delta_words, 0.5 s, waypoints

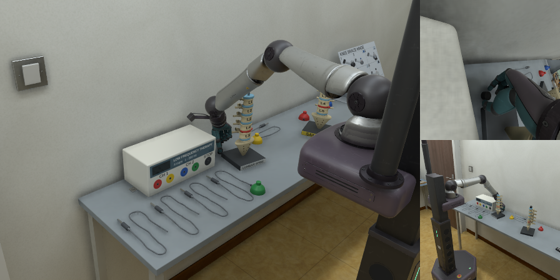R 71 797 1463, 17 97 -17, 9 16 98, 15, tips 15 26 124, 15 68 125, 6 44 74, -10 40 66, -21 39 60. Base. Camera 817, 2 46 89, 100 -4 0

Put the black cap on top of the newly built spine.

R left 1 down 1 near 2 close 15t501516496i502485496m500500497r500500497l500500497 B500500500
